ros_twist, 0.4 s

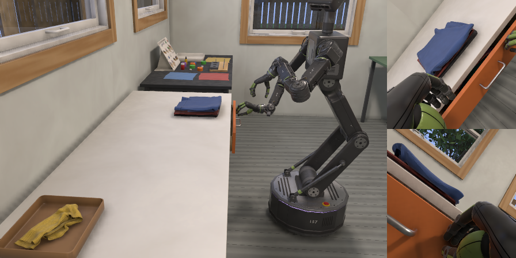R 507 -114 735, 82 13 -56, 55 11 83, 6, tips 15 36 125, 21 57 126, 4 57 125, -12 58 122, -27 60 110. L 386 134 944, 2 7 -100, -96 28 0, 55, tips 15 -12 124, 21 -81 125, 4 -82 125, -13 -82 122, -27 -84 110. Base. Camera 515 2147 1534, 12 -92 -38, -99 -13 0

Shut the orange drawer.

right_twist: {linear: {x: 0.017, y: 0.000, z: 0.001}, angular: {x: 0.00, y: 0.00, z: 0.00}}
right_gripper: {position: 0.008}
right_thumb: {thumb_x: 0.000, thumb_y: 0.000, thumb_z: 0.000}
right_index: {index_x: 0.000, index_y: 0.000, index_z: 0.000}
right_middle: {middle_x: 0.000, middle_y: 0.000, middle_z: 0.000}
right_ring: {ring_x: 0.000, ring_y: 0.000, ring_z: 0.000}
right_little: {little_x: 0.000, little_y: 0.000, little_z: 0.000}
left_twist: {linear: {x: 0.000, y: 0.000, z: 0.000}, angular: {x: 0.00, y: 0.00, z: 0.00}}
left_gripper: {position: 0.055}
left_thumb: {thumb_x: 0.000, thumb_y: 0.000, thumb_z: 0.000}
left_index: {index_x: 0.000, index_y: 0.000, index_z: 0.000}
left_middle: {middle_x: 0.000, middle_y: 0.000, middle_z: 0.000}
left_ring: {ring_x: 0.000, ring_y: 0.000, ring_z: 0.000}
left_little: {little_x: 0.000, little_y: 0.000, little_z: 0.000}
cmd_vel: {linear: {x: 0.000, y: 0.000}, angular: {z: 0.000}}
